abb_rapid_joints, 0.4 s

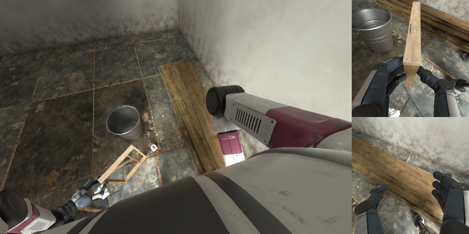R joints 95 1 8 135 38 105 140, 279 -333 532, 41 -55 -72, -83 -55 -5, 100, tips 0 -61 145, 23 57 147, 0 57 147, -23 57 147. L joints 75 34 3 53 -79 77 89, 420 396 342, 50 -63 -59, -79 -61 0, 21, tips 0 21 144, 23 -11 146, 0 -18 146, -23 -14 147. Torso joints 36. Head -17 62. Camera 304 -19 1136, 45 -14 -88, -30 -95 0
T_ROB_R: MoveAbsJ [95.0,1.0,8.2,135.1,38.3,104.9,140.3], vmax, fine, tool0;
T_ROB_R: g_MoveTo 100.2;
T_ROB_R: Set_thumb [0.0,-61.3,145.2];
T_ROB_R: Set_index [23.0,56.6,146.6];
T_ROB_R: Set_middle [0.0,56.6,146.6];
T_ROB_R: Set_ring [-23.0,56.6,146.6];
T_ROB_L: MoveAbsJ [75.1,34.3,3.2,52.8,-79.4,76.6,89.3], vmax, fine, tool0;
T_ROB_L: g_MoveTo 21.5;
T_ROB_L: Set_thumb [0.0,20.9,144.0];
T_ROB_L: Set_index [23.0,-10.8,146.2];
T_ROB_L: Set_middle [0.0,-18.3,146.0];
T_ROB_L: Set_ring [-23.0,-13.8,146.9];
Set_torso [35.5];
Set_head [-17.3,61.9];

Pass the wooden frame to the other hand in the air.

T_ROB_R: MoveAbsJ [97.1,-9.7,2.5,135.0,35.2,107.3,135.1], vmax, fine, tool0;
T_ROB_R: g_MoveTo 74.0;
T_ROB_R: Set_thumb [0.0,-50.5,145.3];
T_ROB_R: Set_index [23.0,40.2,146.4];
T_ROB_R: Set_middle [0.0,40.2,146.4];
T_ROB_R: Set_ring [-23.0,40.2,146.4];
T_ROB_L: MoveAbsJ [85.9,34.3,-2.7,63.8,-85.3,77.1,84.2], vmax, fine, tool0;
T_ROB_L: g_MoveTo 6.7;
T_ROB_L: Set_thumb [0.0,-10.8,127.2];
T_ROB_L: Set_index [23.0,4.7,138.7];
T_ROB_L: Set_middle [0.0,-0.2,139.0];
T_ROB_L: Set_ring [-23.0,6.4,137.1];
Set_head [-17.5,61.9];
